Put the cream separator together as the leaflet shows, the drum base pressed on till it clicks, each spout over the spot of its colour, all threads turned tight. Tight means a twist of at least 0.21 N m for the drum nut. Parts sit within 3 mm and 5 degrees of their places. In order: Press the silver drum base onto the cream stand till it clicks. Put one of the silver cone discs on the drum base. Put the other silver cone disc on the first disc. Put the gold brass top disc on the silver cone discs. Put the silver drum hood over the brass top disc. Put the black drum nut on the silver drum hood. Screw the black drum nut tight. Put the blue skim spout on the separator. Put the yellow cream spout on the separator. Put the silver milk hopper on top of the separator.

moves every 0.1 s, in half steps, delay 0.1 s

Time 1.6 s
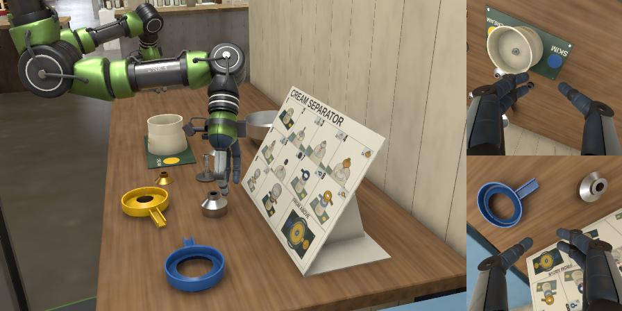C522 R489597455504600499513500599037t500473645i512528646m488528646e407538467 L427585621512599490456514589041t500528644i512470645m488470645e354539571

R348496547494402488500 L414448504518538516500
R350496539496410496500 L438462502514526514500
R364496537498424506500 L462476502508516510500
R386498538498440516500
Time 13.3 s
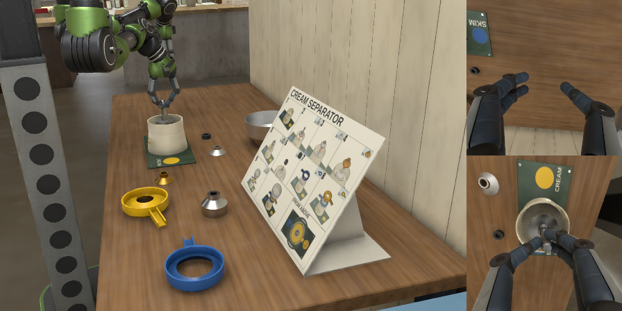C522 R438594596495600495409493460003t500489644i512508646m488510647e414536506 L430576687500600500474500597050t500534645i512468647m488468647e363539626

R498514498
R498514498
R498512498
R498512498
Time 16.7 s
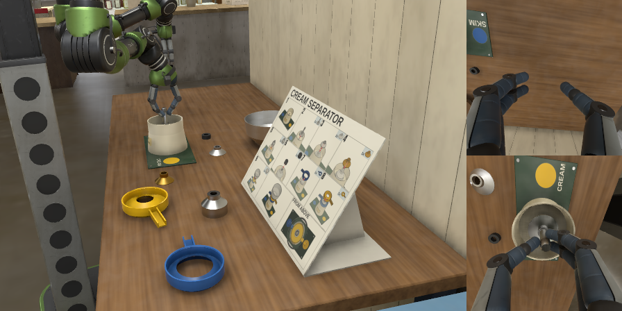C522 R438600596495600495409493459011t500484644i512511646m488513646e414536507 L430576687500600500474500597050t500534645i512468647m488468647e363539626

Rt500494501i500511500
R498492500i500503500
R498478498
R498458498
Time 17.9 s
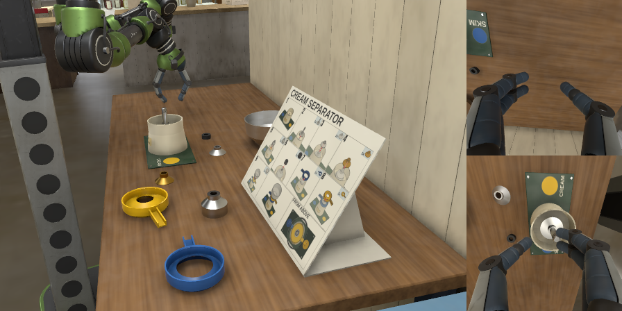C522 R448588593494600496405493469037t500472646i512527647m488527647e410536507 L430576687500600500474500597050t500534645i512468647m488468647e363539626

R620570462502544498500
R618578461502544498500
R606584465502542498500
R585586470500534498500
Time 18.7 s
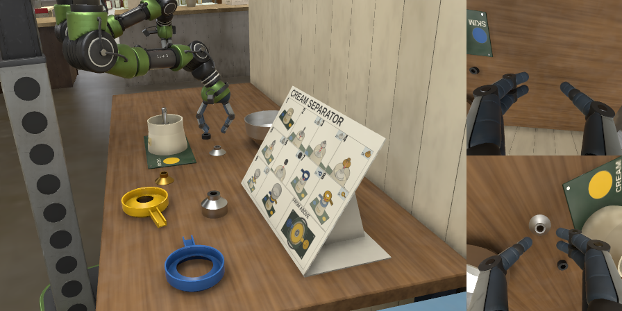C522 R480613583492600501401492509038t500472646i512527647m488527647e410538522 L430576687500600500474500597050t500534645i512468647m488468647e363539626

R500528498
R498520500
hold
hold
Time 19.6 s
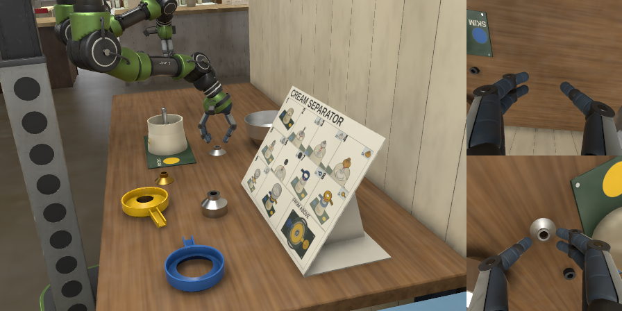C522 R481620583493600501401493511038t500472646i512527647m488527647e411539523 L430576687500600500474500597050t500534645i512468647m488468647e363539626

R500538502t500505500i500495500m500496500
R498526500i500494500m500495500
R498512500t500505500i500494500m500495500
Rt500505500i500494500m500495500
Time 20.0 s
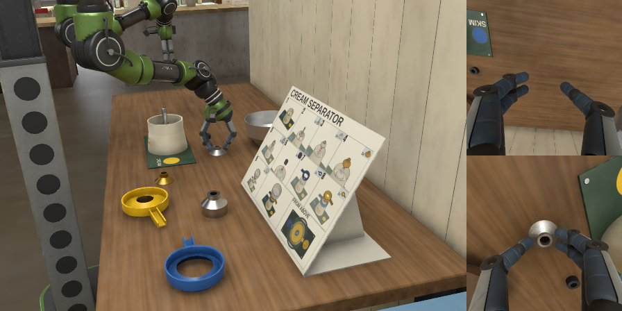C522 R481627583493600500401493510031t500475646i512523647m488524647e413539525 L430576687500600500474500597050t500534645i512468647m488468647e363539626

Rt500505500i500494500m500495500
R498500498500502500500t500505500i500494500m500495500
Rt500501500i500499500m500495500
Rt500502499i500497499m500499500
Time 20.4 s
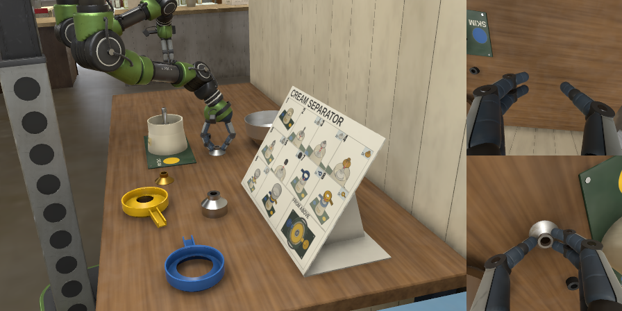C522 R481627584493600501401493510021t500480646i512519647m488519647e413539526 L430576687500600500474500597050t500534645i512468647m488468647e363539626

Rt500506498i500494498m500496499
Rt500507498m500496498
Ri500494498
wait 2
R498486498
R498468498
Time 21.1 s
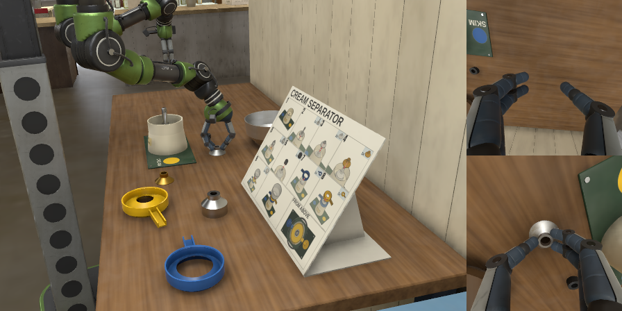C522 R481627584493600501401493511018t500483645i512518647m488517646e413539526 L430576687500600500474500597050t500534645i512468647m488468647e363539626

R496440500500494500500
R490418502502488500500t500505498i500495498m500496499
R478394505500480500500
R464380508500472500500t500507497i500494498m500494498
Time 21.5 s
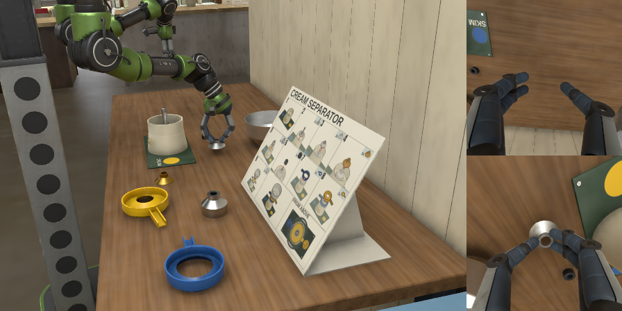C522 R480619584493600501401493508016t500484645i512516646m488517646e411538523 L430576687500600500474500597050t500534645i512468647m488468647e363539626

R443378513500464500500
R423384518500460500500t500508497i500493498m500493498
R403398526500458500500t500508497i500492498
R391412529500456500500t500509496i500491497m500492497
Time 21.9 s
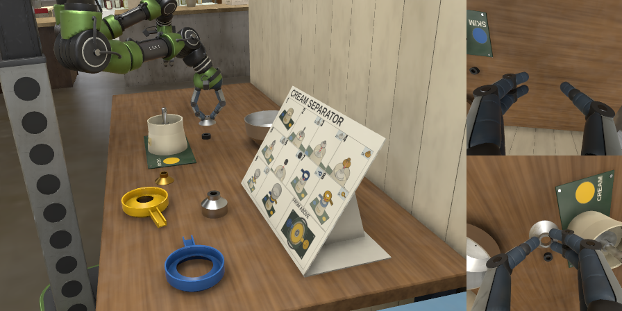C522 R472599586494600500401494490015t500484644i512516646m488516646e406537516 L430576687500600500474500597050t500534645i512468647m488468647e363539626

R380428530500458502500
R378440530500460502500
R389460529500468502500
R403480526500474502500
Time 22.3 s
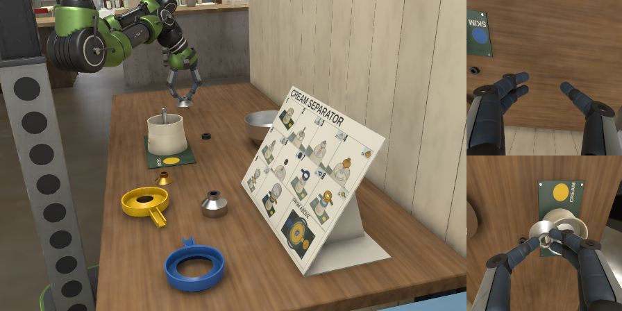C522 R453586591495600498406494466014t500484644i512516646m488516646e407535506 L430576687500600500474500597050t500534645i512468647m488468647e363539626

R425508519500482502500
R447530514500486502500
R470540509
R486538503500496502500
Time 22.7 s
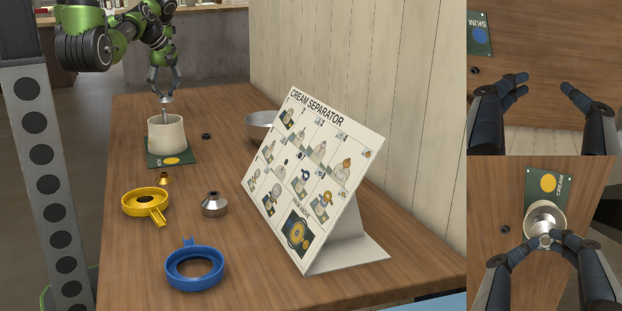C522 R439585595495600497411494454014t500484644i512516646m488516646e413535504 L430576687500600500474500597050t500534645i512468647m488468647e363539626

R494530500
R498524500
hold
hold
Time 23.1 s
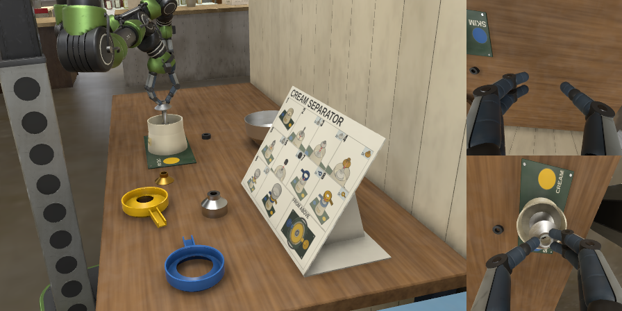C522 R438591595494600496412493452014t500485644i512516646m488516646e413535503 L430576687500600500474500597050t500534645i512468647m488468647e363539626

hold
R498500498
hold
Rt500507498i500492497m500493498
R500502500500500502500t500505499i500494498m500495498
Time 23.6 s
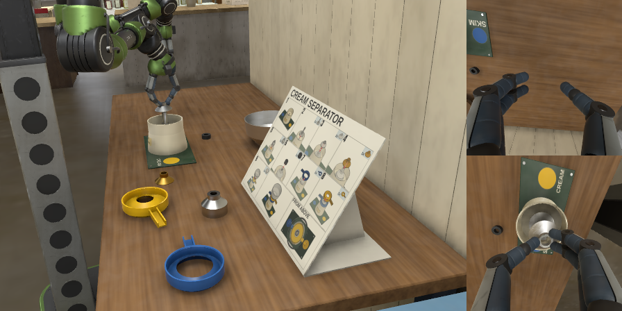C522 R438592595494600497412493453014t500485644i512516646m488516646e413535503 L430576687500600500474500597050t500534645i512468647m488468647e363539626

R502504504496500508500
R504508506496500510500
R502510504
R500514500
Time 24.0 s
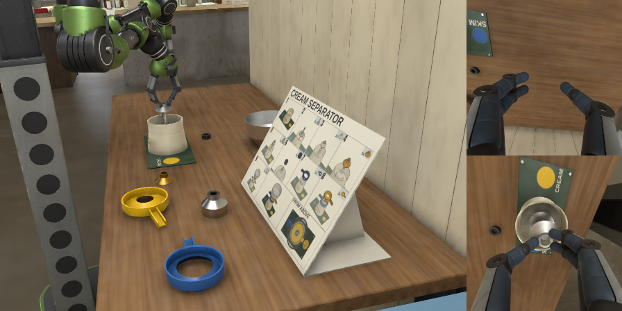C522 R438593596490599495413489453015t500484645i512515646m488516646e412536505 L430576687500600500474500597050t500534645i512468647m488468647e363539626

R498514500
R498514498
R498514498
R498514498
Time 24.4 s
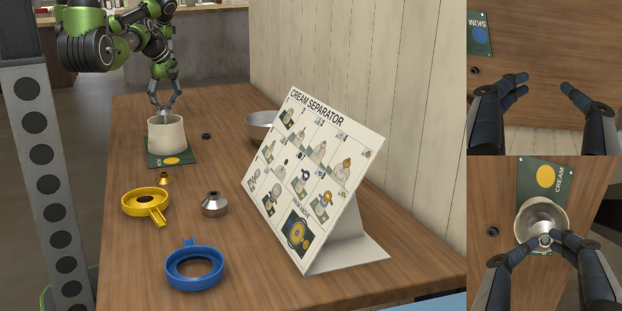C522 R438595596489599494413488453015t500484645i512515646m488516645e412536506 L430576687500600500474500597050t500534645i512468647m488468647e363539626

R498514500
R500512500
R500514500
R498514498
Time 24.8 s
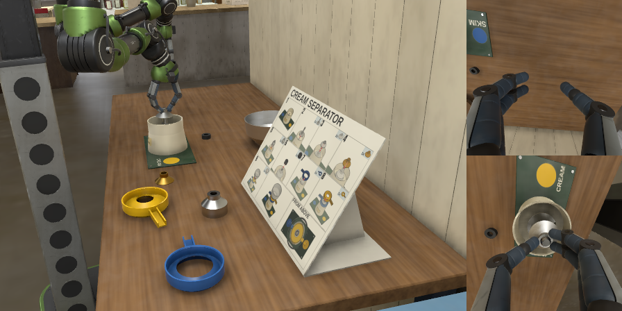C522 R438598596490599495413488453015t500484645i512515646m488516645e412536506 L430576687500600500474500597050t500534645i512468647m488468647e363539626

R498514498
R498512498
R498514498
R498514500
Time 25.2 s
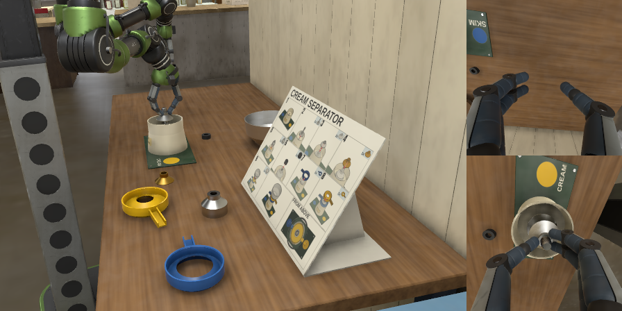C522 R438600596490599495413488453015t500484645i512515646m488516645e412536506 L430576687500600500474500597050t500534645i512468647m488468647e363539626

R498514500
R500514500
R500514498
R498514498
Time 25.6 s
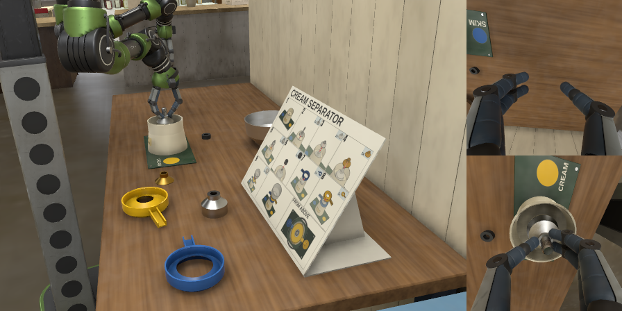C522 R438602596490599495413488453015t500484645i512515646m488516645e412536507 L430576687500600500474500597050t500534645i512468647m488468647e363539626

R498514498
R498514500
R498514500
R498514500
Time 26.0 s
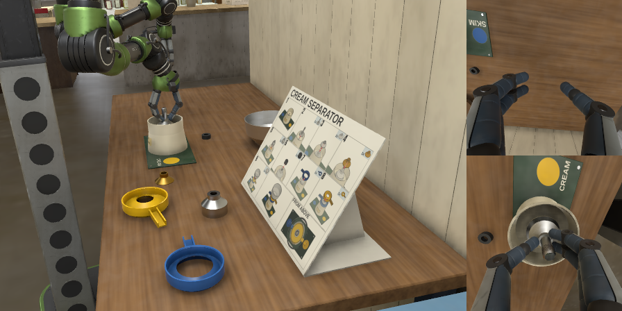C522 R438605596490599495413488453015t500484645i512515646m488516645e412536507 L430576687500600500474500597050t500534645i512468647m488468647e363539626

R498512498
hold
Rm500495499
hold
Rm500496499
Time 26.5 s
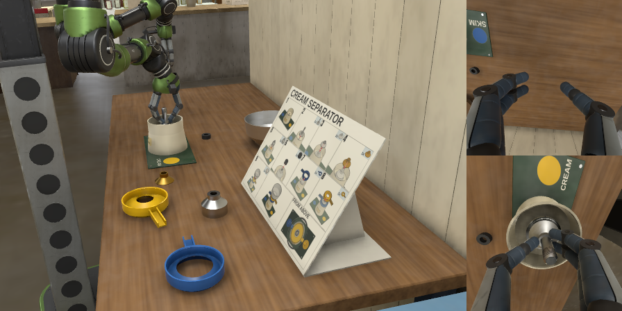C522 R438607596490599495413488453015t500484645i512516646m488516646e412536507 L430576687500600500474500597050t500534645i512468647m488468647e363539626

Rt500503499i500496499m500497499
hold
R498502498498500500500t500501500i500498500m500499500
R498500498498498500500t500501500i500500499m500501500
R498498498t500499500i500502500m500502500
Rt500497500i500503500m500503500
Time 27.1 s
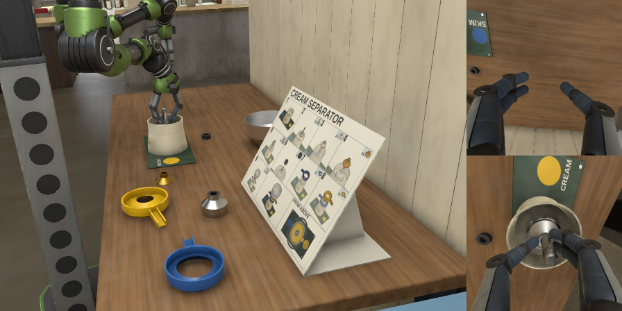C522 R438607596490599494413488452017t500483645i512516646m488517646e413536507 L430576687500600500474500597050t500534645i512468647m488468647e363539626

Rt500496500i500504500m500504500
Rt500493500i500507500m500506500
Rm500505500
Rt500496500m500504500
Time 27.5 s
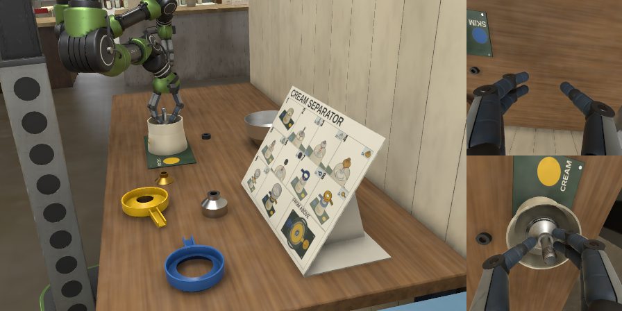C522 R438606596490599494413488452027t500477645i512522646m488522646e413536507 L430576687500600500474500597050t500534645i512468647m488468647e363539626

R500494500i500502500
R500480500t500499500
R500458500
R498432498
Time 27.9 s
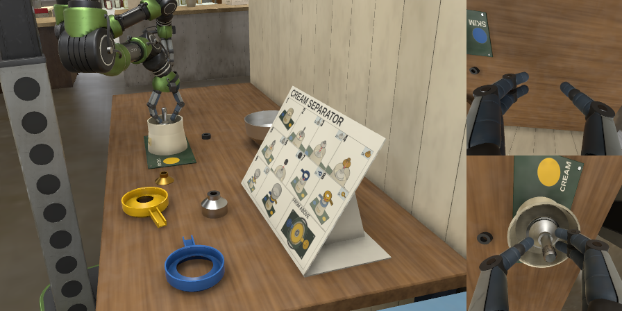C522 R438605596490599494413488452033t500475645i512525647m488525646e413536507 L430576687500600500474500597050t500534645i512468647m488468647e363539626

R498416498
R506418496500502500500
R520432493500506500500t500497500i500502500m500502500
R545458484500510500500
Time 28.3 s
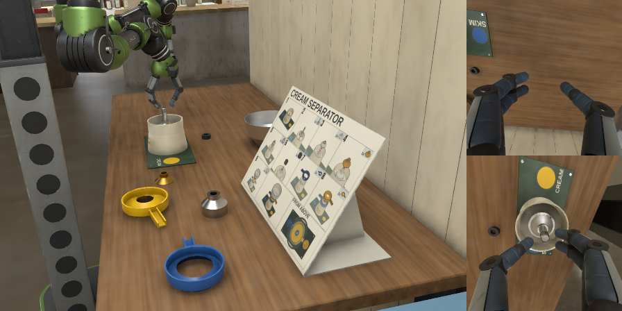C522 R439592596490599494413488452033t500474645i512525647m488525646e412536506 L430576687500600500474500597050t500534645i512468647m488468647e363539626

R569482475500514500500
R598506464500522498500
R622520458500530498500
R638530452500540498500
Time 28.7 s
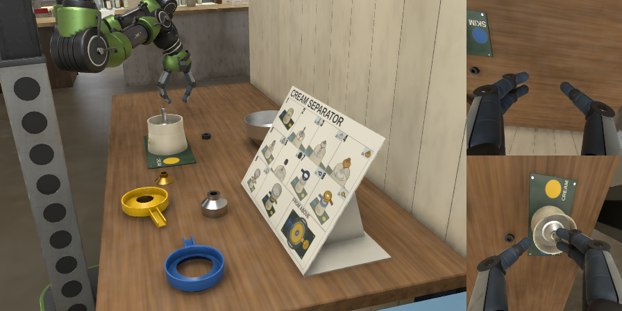C522 R452589592489599495409488461038t500472645i512527647m488527646e408536508 L430576687500600500474500597050t500534645i512468647m488468647e363539626

R649534449500546496500
R653536447500550496500
R655536445500552494500
R655536445500556494500
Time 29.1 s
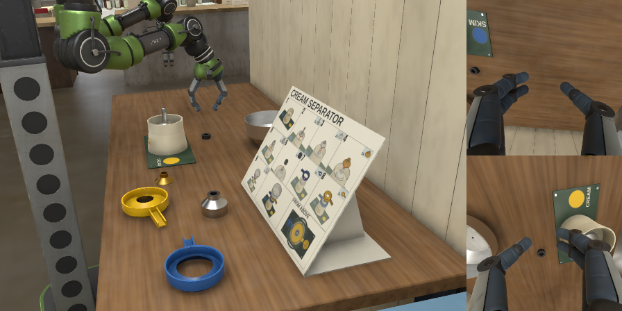C522 R477595583489599499402489486038t500472645i512527647m488527646e406537517 L430576687500600500474500597050t500534645i512468647m488468647e363539626

R653538445498556494500
R653538445498556496500
R655536445498556496500
R655536445498554496500
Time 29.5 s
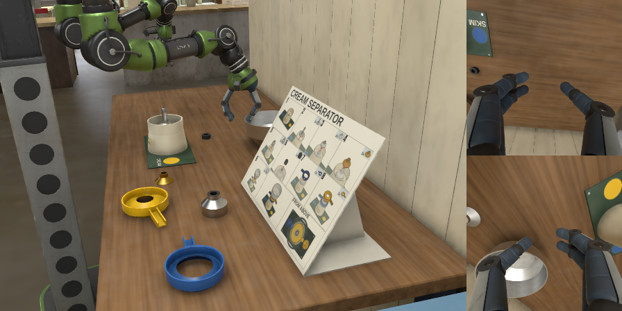C522 R503601574490599502402490519038t500472645i512527647m488527646e416539529 L430576687500600500474500597050t500534645i512468647m488468647e363539626

R653536447498552494500
R647536449498546496500
R638536452498540496500
R618536459498532496500
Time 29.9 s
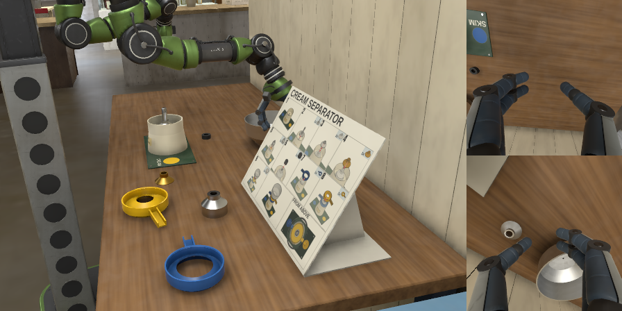C522 R529608565492600504412491546038t500472645i512527647m488527646e436537538 L430576687500600500474500597050t500534645i512468647m488468647e363539626

R596538468498524496500
R563540479498516496500
R537538486498510498500
R516532493
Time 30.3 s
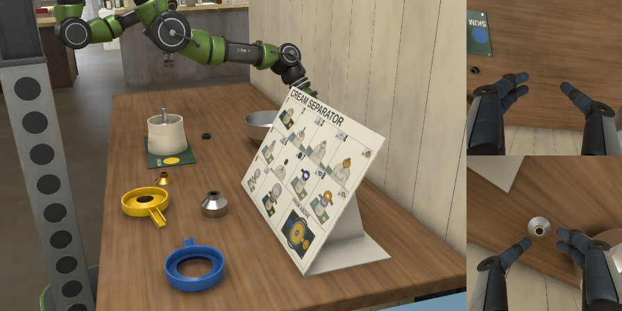C522 R545615560494600505419492558038t500472645i512527647m488527646e454530542 L430576687500600500474500597050t500534645i512468647m488468647e363539626

R506524496
R500518500
R498516500
hold
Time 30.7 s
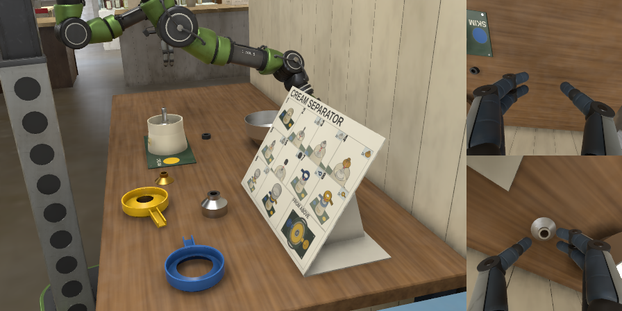C522 R546619560494600504420493559038t500472645i512527647m488527646e459528543 L430576687500600500474500597050t500534645i512468647m488468647e363539626

hold
hold
hold
R496514502
R496528504
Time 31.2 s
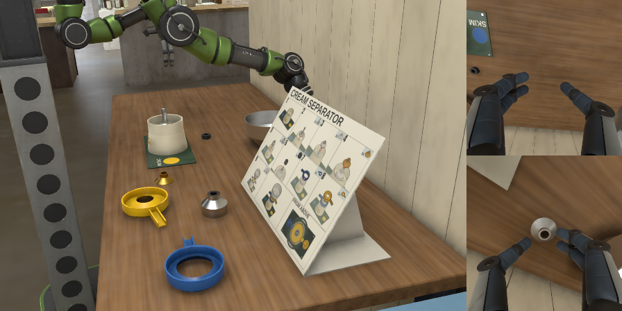C522 R546620560494600504420493559038t500472645i512527647m488527646e460527544 L430576687500600500474500597050t500534645i512468647m488468647e363539626

R498538504500498500500
R498538502500496500500t500503500i500496500m500497500
R498526500t500504500i500495500m500496500
Ri500495500m500496500
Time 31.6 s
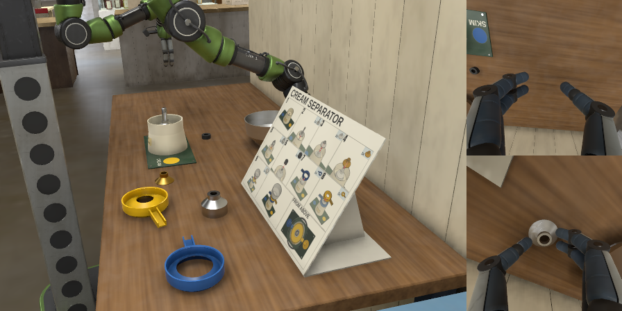C522 R546627560494600504419493558035t500473645i512525647m488525646e464525545 L430576687500600500474500597050t500534645i512468647m488468647e363539626

R498502500500502498500t500504500i500495500m500496500
Rt500504500i500495500m500496500
Rt500504500i500495500m500496500
R498498500500502500500t500504500i500498500m500496500
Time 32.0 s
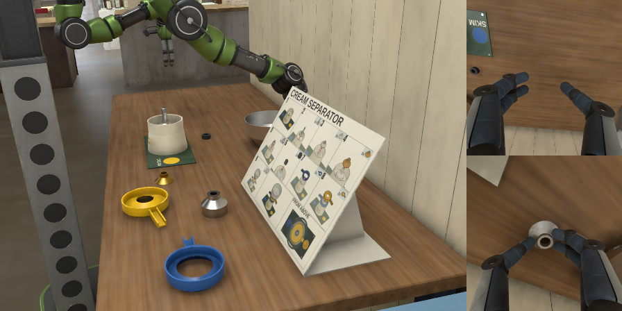C522 R546628560495600504419493559025t500478645i512520647m488521646e465524546 L430576687500600500474500597050t500534645i512468647m488468647e363539626

R498498498t500499501i500500499m500496501
Rt500498500m500496500
Rt500503499i500497499m500498499
Rt500506498i500495499m500497498
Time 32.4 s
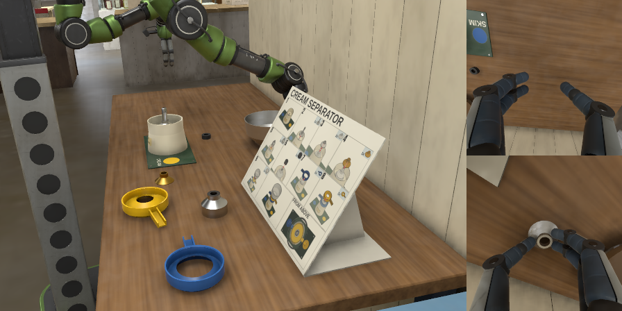C522 R546627560495600504420493559024t500477645i512519646m488518647e466524546 L430576687500600500474500597050t500534645i512468647m488468647e363539626

hold
hold
R498492500
R498480500
R496464500500498500500
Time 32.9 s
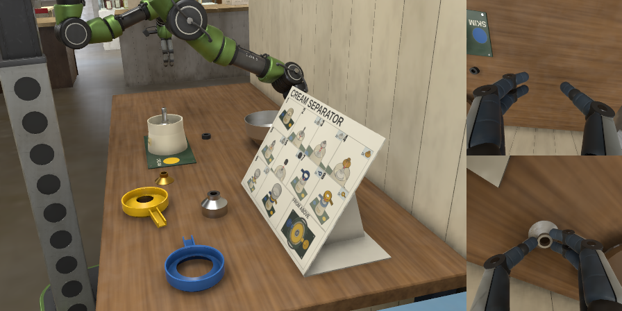C522 R546627560495600504420493559017t500482644i512516646m488516645e465524546 L430576687500600500474500597050t500534645i512468647m488468647e363539626

R494446502500496500500t500503500i500497500m500498500
R484428503500490500500t500504499i500496499m500497499
R470416509500486500500t500505499i500495499m500496499
R445414515500482500500t500506498i500494498m500495499
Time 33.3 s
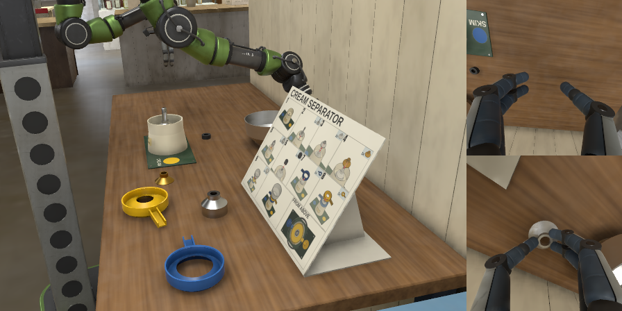C522 R545618561495600504418493557016t500483644i512516646m488516646e458528544 L430576687500600500474500597050t500534645i512468647m488468647e363539626

R425416525500478500500t500507498m500494499
R398426531500470500500t500508497i500493498m500494498
R380434538500466500500t500509497i500492498m500493498
R366446542500460502500t500509497i500492497m500492497
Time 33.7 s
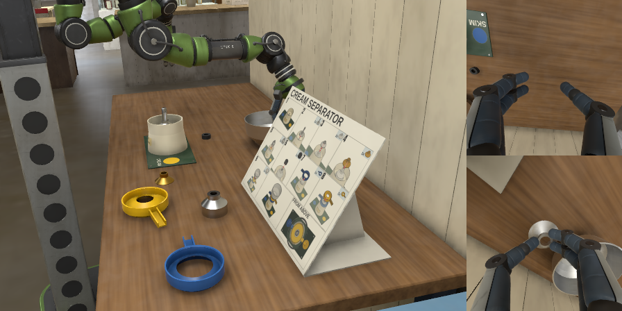C522 R532604565495600503411494545015t500483644i512515646m488515646e442535540 L430576687500600500474500597050t500534645i512468647m488468647e363539626

R360454544500458502500i500491497
R356460543500456502500
R356462545502454502500
R356462545502452502500
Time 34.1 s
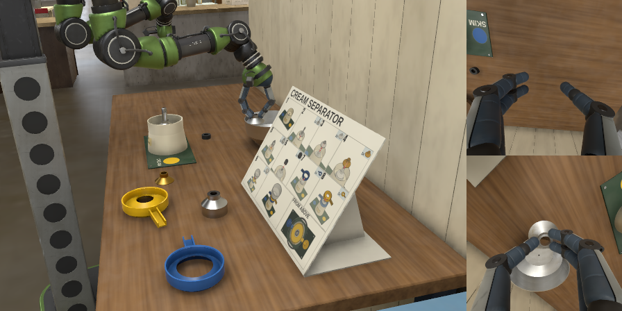C522 R509596572494600501403494522014t500483644i512515646m488515646e422539533 L430576687500600500474500597050t500534645i512468647m488468647e363539626

R356462545502452502500
R356464545500452502500
R356464545500454502500
R356464545500454502500
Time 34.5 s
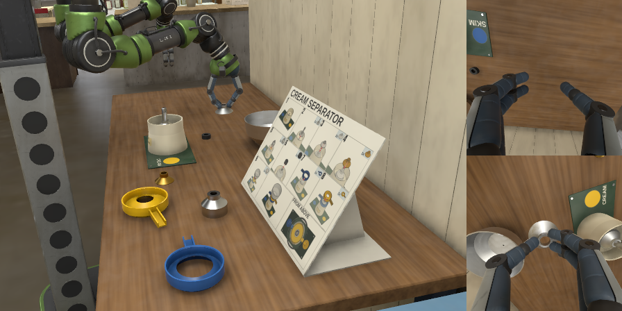C522 R485590580494600499400494494014t500483644i512515646m488515646e408538522 L430576687500600500474500597050t500534645i512468647m488468647e363539626

R356464545502456502500
R356464545502460502500
R356466543502462502500
R364478542500468502500
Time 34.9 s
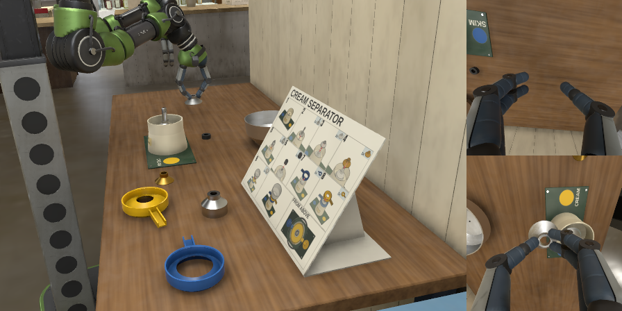C522 R460583588495600498405494470014t500483644i512515646m488515646e405536510 L430576687500600500474500597050t500534645i512468647m488468647e363539626

R378494536500474502500
R407518530500480502500
R433536521502486502500
R461546512502490502500
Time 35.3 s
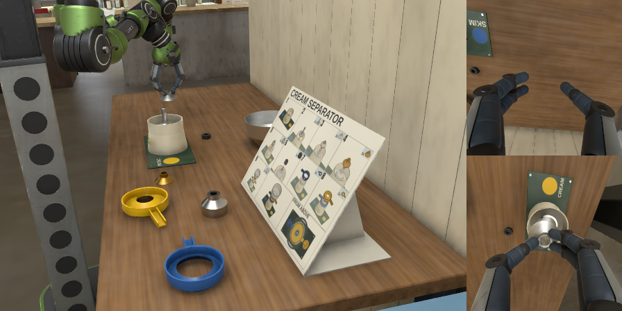C522 R443582594495600497410494457014t500483644i512515646m488515646e411535504 L430576687500600500474500597050t500534645i512468647m488468647e363539626

R480544505
R492536502
R496526500
R498516500
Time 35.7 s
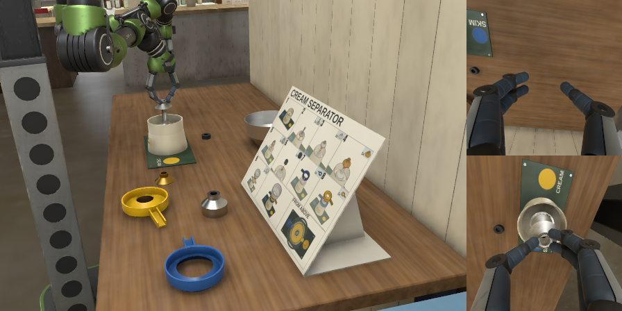C522 R438590595495600497412494453014t500483644i512515646m488515646e413535503 L430576687500600500474500597050t500534645i512468647m488468647e363539626

hold
hold
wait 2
R500500502496500502500
R502502504492500502500
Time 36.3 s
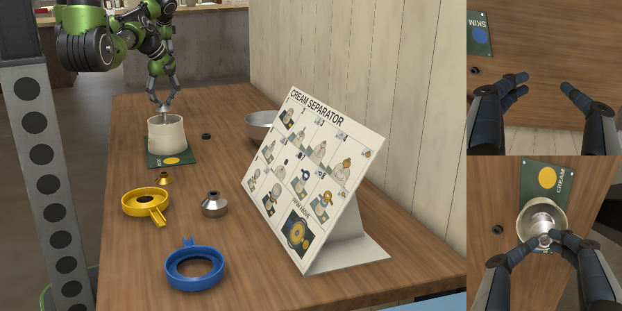C522 R438592595494600497412494453014t500483644i512515646m488515646e413535503 L430576687500600500474500597050t500534645i512468647m488468647e363539626

R502506504
R500512502
R498514500
R498514498
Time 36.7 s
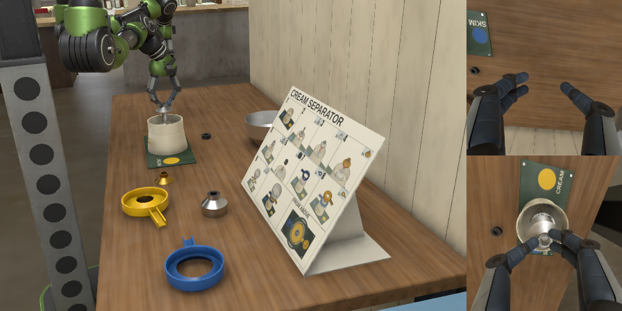C522 R438593596493600494412491453014t500483644i512515646m488515646e413536506 L430576687500600500474500597050t500534645i512468647m488468647e363539626

R498514498
R498514498
R498514498
R498514500
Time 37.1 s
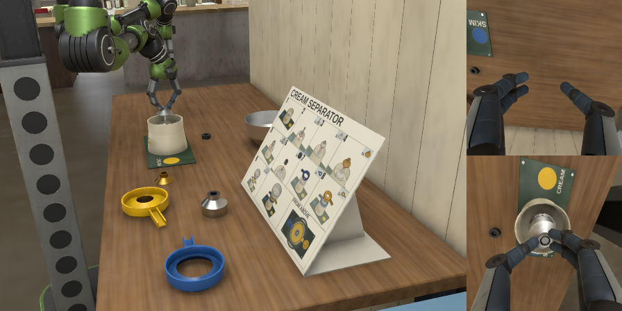C522 R438595596493600493412491453014t500483644i512515646m488515646e413536506 L430576687500600500474500597050t500534645i512468647m488468647e363539626

R498514500
R498514500
R498512498
R500512498
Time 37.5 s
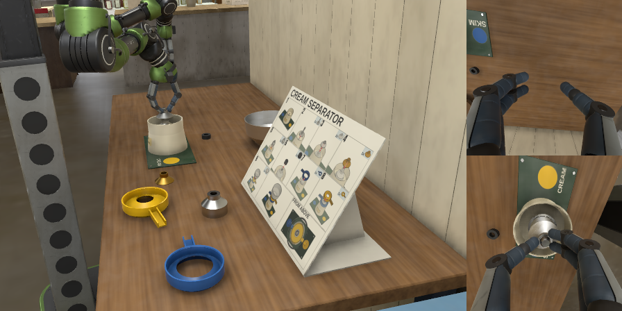C522 R438598596493600493412491453014t500483644i512515646m488515646e413536506 L430576687500600500474500597050t500534645i512468647m488468647e363539626

R500514498
R500514498
R498514500
R498514500
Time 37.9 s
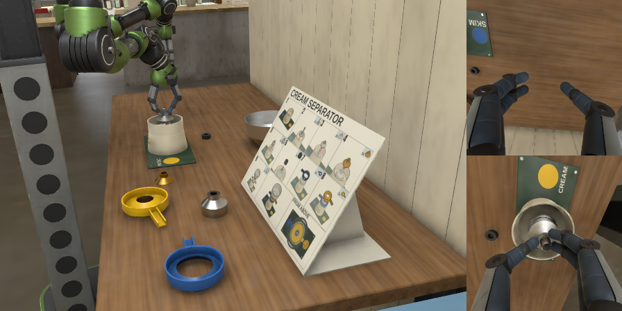C522 R438600596493600493412491453014t500483644i512515646m488515646e413536506 L430576687500600500474500597050t500534645i512468647m488468647e363539626

R498514500
R498514498
R498514498
R498512498
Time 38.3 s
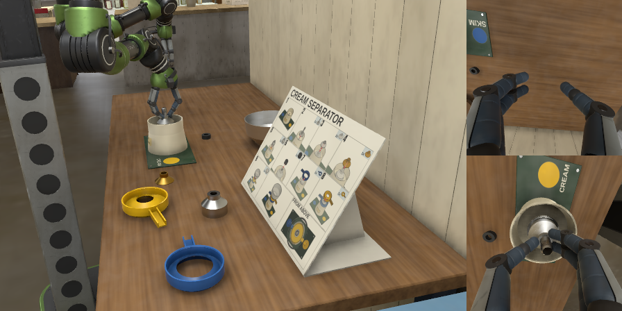C522 R438603596493600494412491453014t500483644i512515646m488515646e413536507 L430576687500600500474500597050t500534645i512468647m488468647e363539626

hold
R500504498
hold
hold
R500500500500498500500t500506498i500493498m500494498
